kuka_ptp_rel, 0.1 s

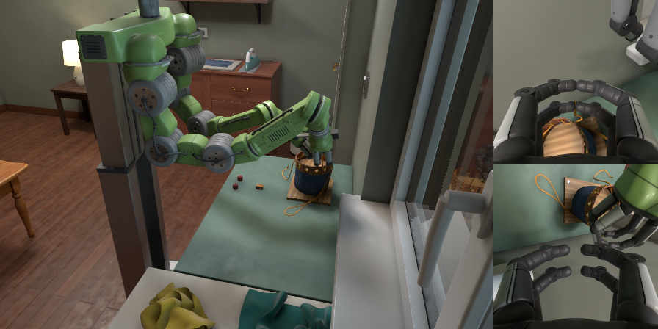R joints 4 6 69 52 90 -142 -16, 593 -98 1073, 23 52 -82, 2 84 54, 13, tips 18 -15 131, 18 14 130, -18 15 131, -18 -14 130. L joints -27 -27 68 76 0 -64 97, 616 -5 1047, 89 -18 -43, -37 -83 -41, 0, tips 19 7 130, 18 -6 130, -18 -8 130, -18 8 130. Torso joints 715. Base. Camera 441 -1184 1638, -8 87 -49, 100 9 0

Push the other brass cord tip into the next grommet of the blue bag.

R: PTP_REL {A1 0.27, A2 0.97, A3 -2.37, A4 0.29, A5 2.06, A6 0.35, A7 -2.74}
R: GRIP(14.1)
L: PTP_REL {A1 3.14, A2 2.85, A3 3.23, A4 -4.81, A5 8.71, A6 -7.90, A7 3.02}
SET_torso({t1 -0.9})
